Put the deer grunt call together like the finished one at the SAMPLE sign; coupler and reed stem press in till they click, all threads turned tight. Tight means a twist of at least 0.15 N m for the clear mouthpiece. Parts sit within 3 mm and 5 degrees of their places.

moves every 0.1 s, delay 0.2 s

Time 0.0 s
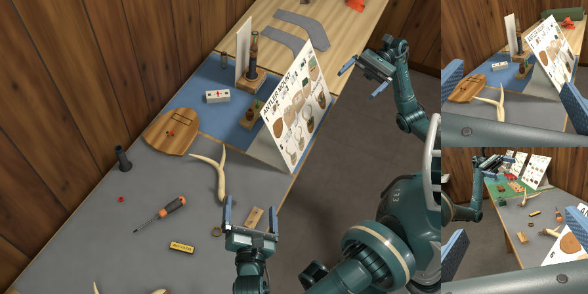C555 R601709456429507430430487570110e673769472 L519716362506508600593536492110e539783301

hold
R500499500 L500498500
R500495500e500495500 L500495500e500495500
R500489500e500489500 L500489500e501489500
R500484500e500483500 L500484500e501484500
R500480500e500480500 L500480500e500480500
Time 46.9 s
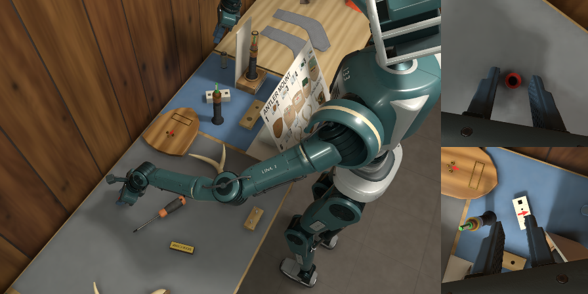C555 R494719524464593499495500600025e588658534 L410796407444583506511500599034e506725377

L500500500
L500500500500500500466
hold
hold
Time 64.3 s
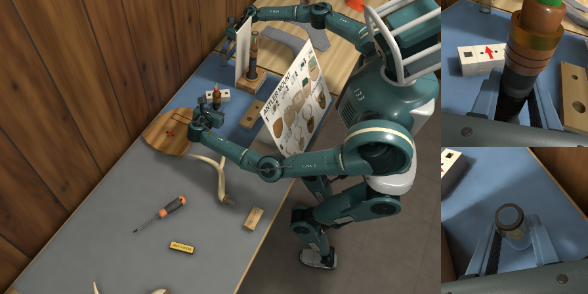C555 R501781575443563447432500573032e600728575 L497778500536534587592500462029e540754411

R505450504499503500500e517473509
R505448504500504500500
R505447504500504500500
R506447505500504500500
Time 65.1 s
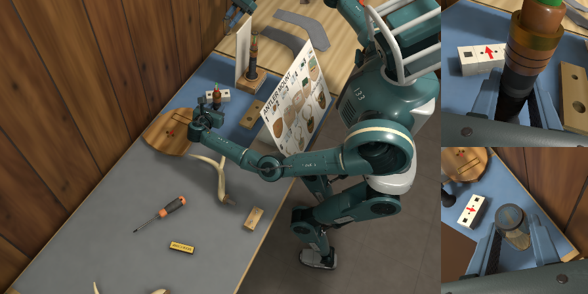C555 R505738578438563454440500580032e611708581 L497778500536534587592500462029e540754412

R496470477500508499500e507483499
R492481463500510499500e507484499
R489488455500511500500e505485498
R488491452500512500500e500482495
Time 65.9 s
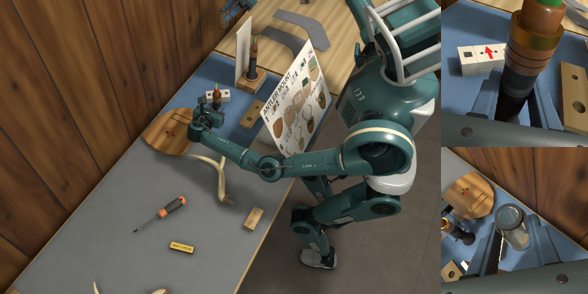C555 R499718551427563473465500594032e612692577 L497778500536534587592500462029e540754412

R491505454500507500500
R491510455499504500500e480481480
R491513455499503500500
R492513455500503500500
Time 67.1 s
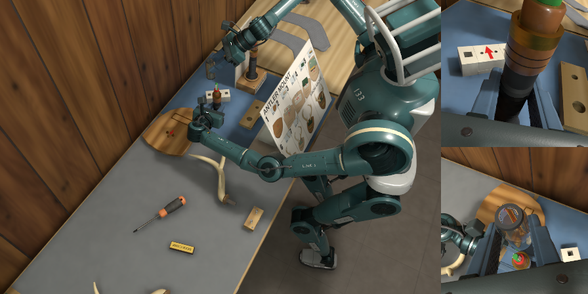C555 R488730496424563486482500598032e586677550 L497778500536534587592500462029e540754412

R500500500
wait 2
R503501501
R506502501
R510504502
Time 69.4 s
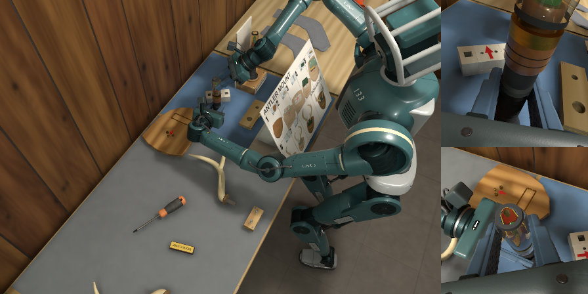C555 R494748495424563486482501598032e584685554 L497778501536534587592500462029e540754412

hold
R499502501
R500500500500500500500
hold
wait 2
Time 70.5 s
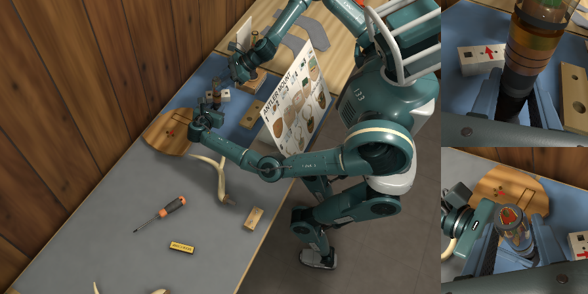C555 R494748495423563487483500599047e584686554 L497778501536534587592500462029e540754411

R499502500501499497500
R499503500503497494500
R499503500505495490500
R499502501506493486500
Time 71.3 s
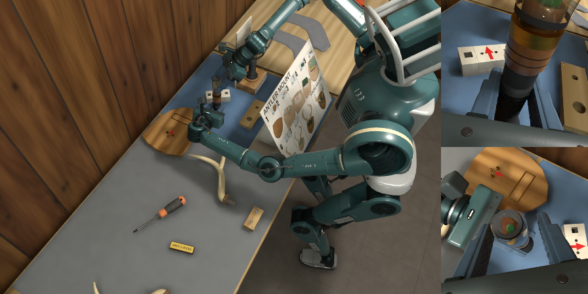C555 R493749495441580486472496596051e581683548 L497778501536534587592500462029e540754411

R501501499506491484500
R501501500507491484500
R501501501507492484500
R501501501507492484500
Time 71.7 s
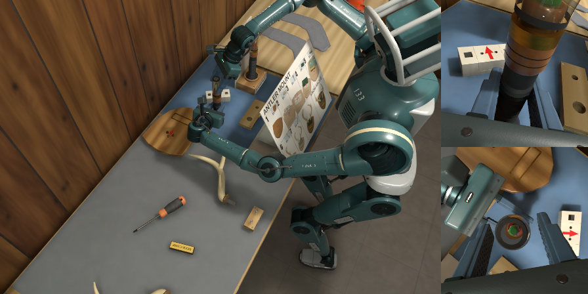C555 R493750495467594489458495590051e575687541 L497778501536534587592500462029e540754411

R500500501506492484500
R500500501506492485500
R500500501506494487500
R500499501504495491500
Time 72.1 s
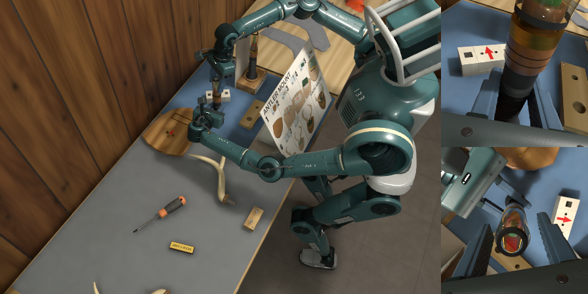C555 R494750496488599495448498585051e567692529 L497778501536534587592500462029e540754411

R501500500503487495500
R501500500501476499500
R500500500500463500500
R499500501500451501500
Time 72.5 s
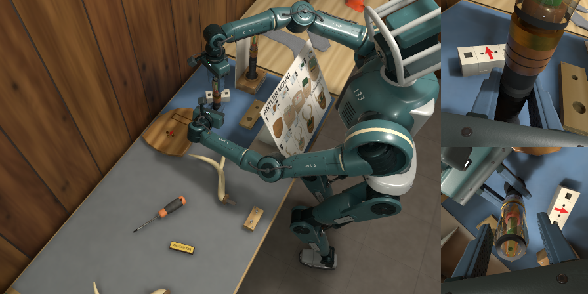C555 R494750496500600500430500571051e565695522 L497778501536534587592500462029e540754412

R499500500500445501500
R500500500500444501500
R500500500500444500500
R500501500500444500500
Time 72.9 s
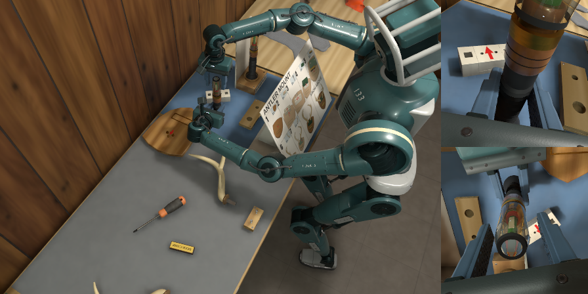C555 R494749496500600500401500512051e564697522 L497778501536533587592500462029e540754411

R500500500500444500500e500500499
R500500501500445500500
R500499500499453501500
R500500500499463500500
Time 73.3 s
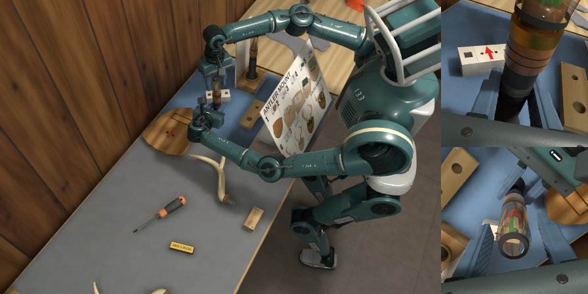C555 R494750496500600500424500435051e564698522 L497778501536534587592500462029e540754412

R500500501500478500500
hold
R500500500500499500500
hold
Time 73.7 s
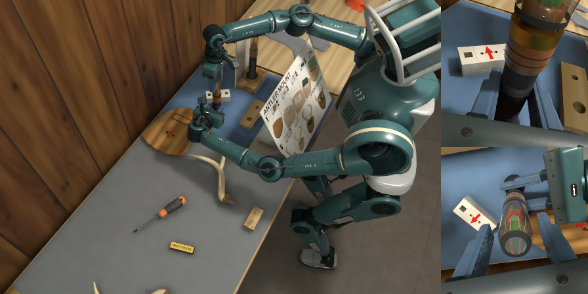C555 R494750496500600500461500408051e564698523 L497778501536533587592500462029e540754412

hold
R500500498
R501500497500500500460
R501500497500500500460
R500499499500500500460
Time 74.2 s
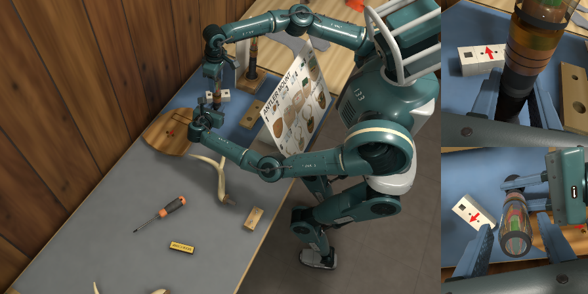C555 R494749496500600500461500408051e564698522 L497778501536534587592500462029e540754412

R500499500500500500460
R500500500500500500467
hold
hold
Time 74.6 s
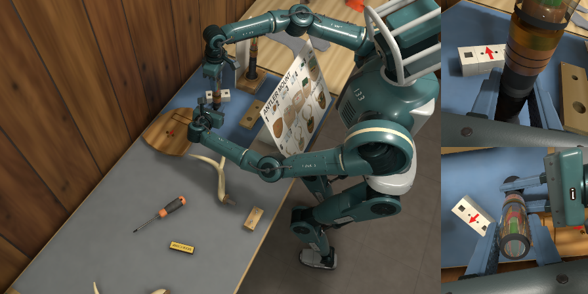C555 R494749495500600500461500408032e564698522 L497778500536533587592500462029e540754411

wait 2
R500501500500503500500
R500501500500516500500
R500501500500532500500
R500501500500545500500
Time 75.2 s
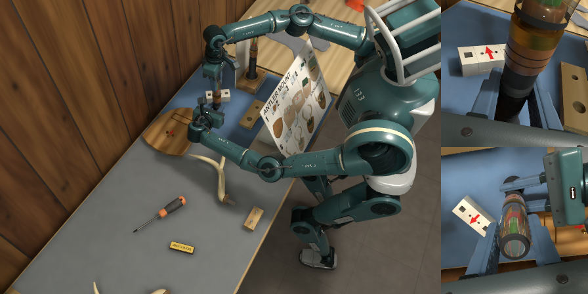C555 R494749495500600500452500412032e564698522 L497778500536533587592500462029e540754412

R500501500500552500500
R500501500500555499500
R500501500500556499500
R500501499500556499500e502495497
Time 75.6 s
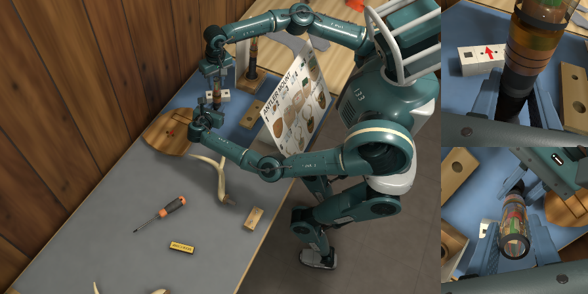C555 R494749495500600500406500467032e564697523 L497778500536534587592500462029e540754412

R500501499500556499500
R500501499500556499500
R501501499500556499500 L500500500
R501501500499556499500
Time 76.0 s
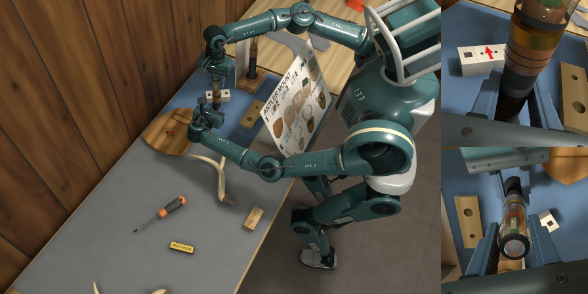C555 R494750495499600500412499548032e565695521 L497778500536533587592500462029e540754412

R501501499499556499500
R500501499499556499500
R500501499499556499500
R500501499499556499500
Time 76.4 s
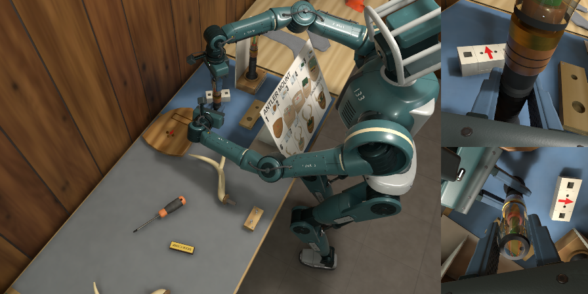C555 R494750495499600501477499597032e565694521 L497778500536534587592500462029e540754411

R501501499499556499500e501496497
R500501499499556499500
R500501498499556499500
R500501498499556500500
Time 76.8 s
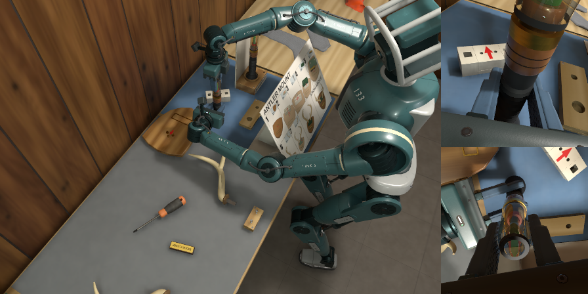C555 R494750495500600501557499582032e565693520 L497778500536534587592500462029e540754411

R500501499499556500500
R500501499499556500500
R499501499499556500500
R499501499499556500500
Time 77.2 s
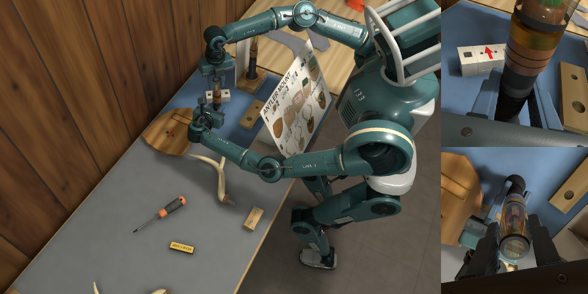C555 R494750495500600501599500513032e566691519 L497778500536533587592500462029e540754411

R500501499499555500500
R500501500499550500500
R500501499499541499511
R500501499499523499500
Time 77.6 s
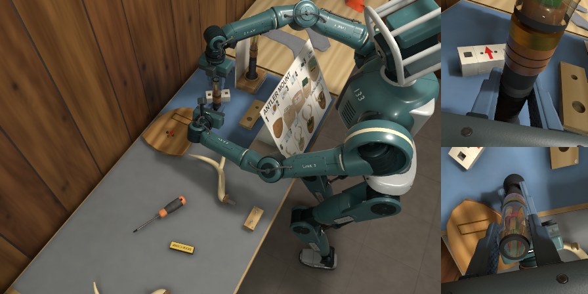C555 R494750495500600500578501438032e566690518 L497778500536533587592500462029e540754411

R499501501500508500500
R500499501
R500499500500497500500
R500500500500483500500
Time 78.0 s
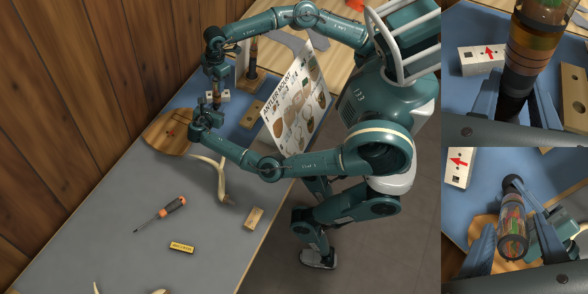C555 R494750495500600500564500423043e566690517 L497778501536534587592500462029e540754411

R500500500500467500500
R500500501500454501500
R500500500499448501500
R500500500500445500500
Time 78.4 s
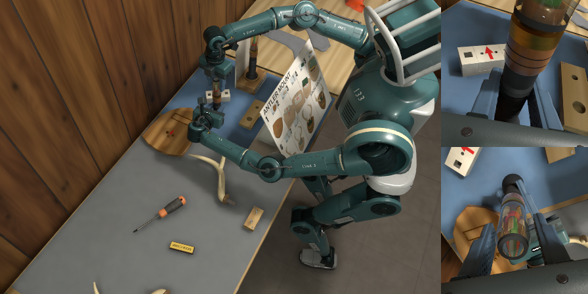C555 R494750495500600500594500466043e566691518 L497778500536533587592500462029e540754411

R500500500500444500500
R500500500500444501500
R500500501500444501500
R500501500500444500500
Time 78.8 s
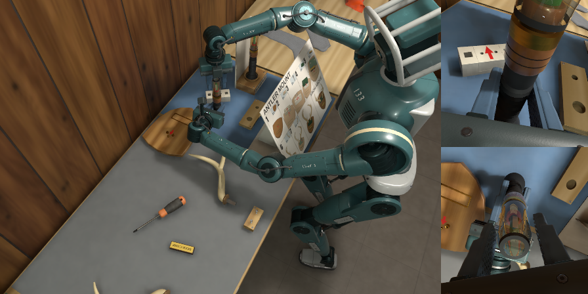C555 R494750495500600500593500537043e565693520 L497778500536533587592500462029e540754411

R500501500500444500500
R500500500499444501500
R500499501499444501500
R500500500500444501500
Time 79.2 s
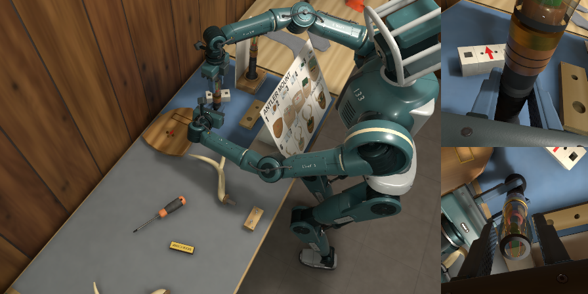C555 R494750495500600500534500594043e565695521 L497778500536533587592500462029e540754411

R500501499500444500500
R500500500500444500500e499501499
R500500500500444501500
R500500500500444501500
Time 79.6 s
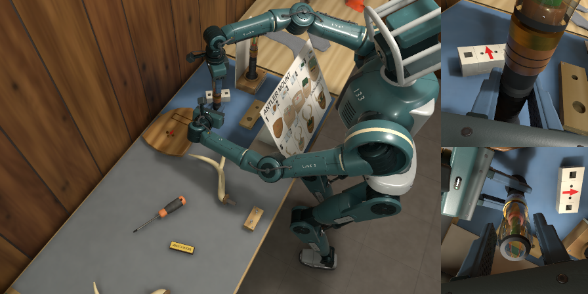C555 R494750495500600500453500588043e564696522 L497778500536533587592500462029e540754411

R500500500500444500500
R500500500500444500500
R500500500499444500500
R500500501499444500500
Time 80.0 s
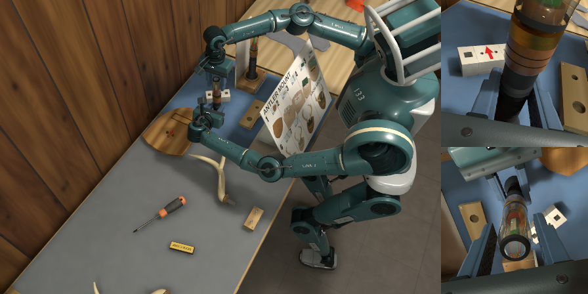C555 R494750495500600500403500524043e564697522 L497778500536534587592500462029e540754411

R500500501500444501500
R500500500500444501500
R500500500500445500500
R500500499500450500500
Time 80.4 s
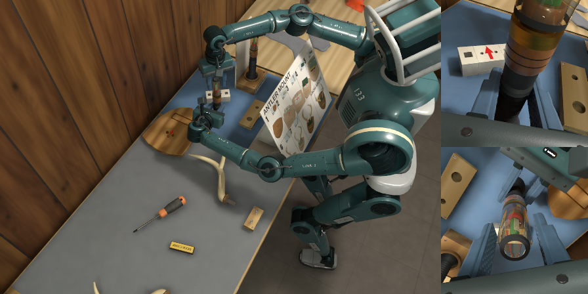C555 R494750495500600500417500444043e564699523 L497778500536534587592500462029e540754411

R500500500500459500500
R500500500500476500500
hold
hold
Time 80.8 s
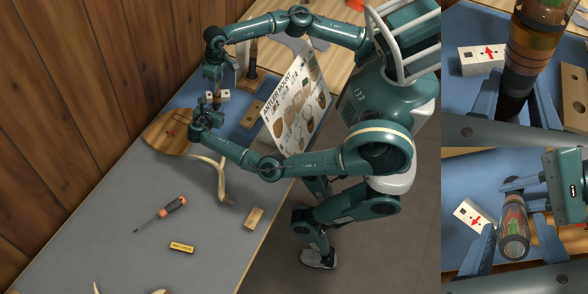C555 R494750495500600500462500408043e564700523 L497778500536534587592500462029e540754411

R500500500500500500460
R500500501500500500460
R500500500500500500460
R500500500500500500467
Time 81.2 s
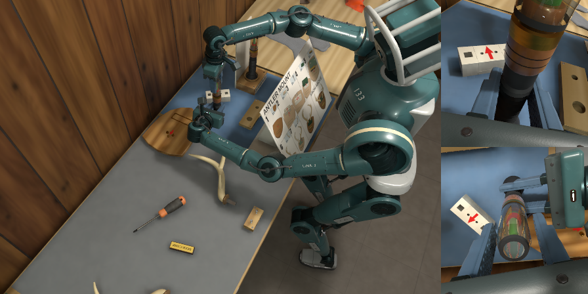C555 R494750495500600500463500407033e564700523 L497778500536533587592500462029e540754411

hold
hold
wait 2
R500500500499517500500
R500500500500534500500e501495499
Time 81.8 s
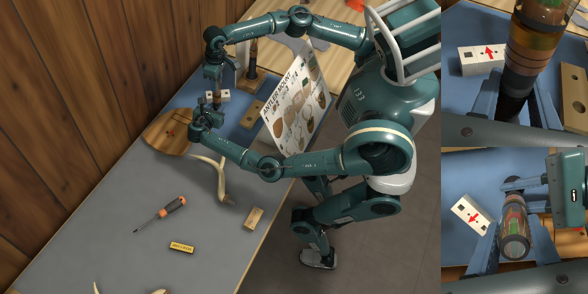C555 R494750495500600500463500407032e564700523 L497778500536533587592500462029e540754411

R500500500500546500500
R500500499500552500500
R500500500500555499500
R500500500500556499500
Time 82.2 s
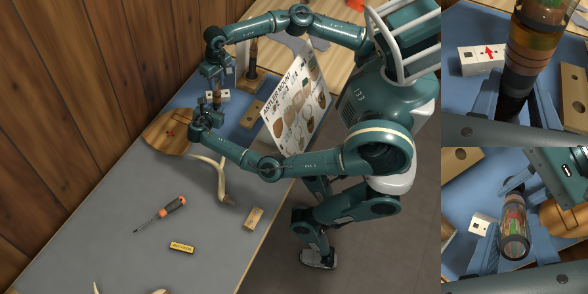C555 R494750495500600500415500447032e564698523 L497778500536534587592500462029e540754411

R500500500500556500500
R500500500500556500500
R500500500500557499500
R500500499500556499500
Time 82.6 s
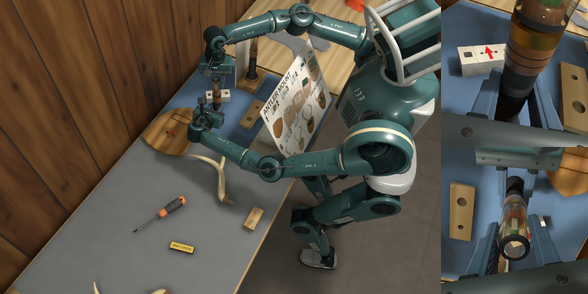C555 R494750495500600500404500527032e564697523 L497778500536534587592500462029e540754411

R500500499500556499500
R501500499500556500500e501494498
R501500499499556500500
R501500499499556499500
